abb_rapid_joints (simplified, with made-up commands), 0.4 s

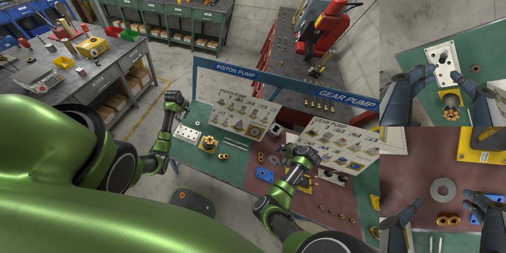R joints 25 14 83 24 -64 142, 584 -407 881, 0 0 -100, -99 -16 0, 76, tips 0 -47 145, 12 47 147, -12 46 147. L joints 11 13 103 19 -88 150, 556 283 978, -12 3 -99, 91 -39 -12, 28, tips 0 23 146, 12 -22 146, -12 -22 147. Torso joints 709. Base. Camera 98 27 1700, 49 21 -85, 39 -92 0
T_ROB_R: MoveAbsJ [24.6,14.3,83.4,23.5,-64.4,142.3], v10, fine, tool0;
T_ROB_R: g_MoveTo 75.7;
T_ROB_R: Set_thumb [0.0,-46.6,145.3];
T_ROB_R: Set_index [11.5,46.6,146.5];
T_ROB_R: Set_middle [-11.5,45.8,146.7];
T_ROB_L: MoveAbsJ [10.8,12.6,103.5,18.5,-88.0,150.2], v10, fine, tool0;
T_ROB_L: g_MoveTo 28.0;
T_ROB_L: Set_thumb [0.0,23.3,145.5];
T_ROB_L: Set_index [11.5,-21.8,146.4];
T_ROB_L: Set_middle [-11.5,-21.8,146.7];
Set_torso [708.9];
Set_base [0.0,0.0,0.0];

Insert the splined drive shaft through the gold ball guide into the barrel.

T_ROB_R: g_MoveTo 75.8;
T_ROB_R: Set_thumb [0.0,-46.9,145.3];
T_ROB_R: Set_index [11.5,46.8,146.4];
T_ROB_R: Set_middle [-11.5,45.6,146.6];
T_ROB_L: MoveAbsJ [12.0,13.8,101.5,15.9,-87.6,151.8], v50, fine, tool0;
T_ROB_L: g_MoveTo 28.7;
T_ROB_L: Set_thumb [0.0,23.7,145.9];
T_ROB_L: Set_index [11.5,-22.4,146.4];
T_ROB_L: Set_middle [-11.5,-22.5,146.7];
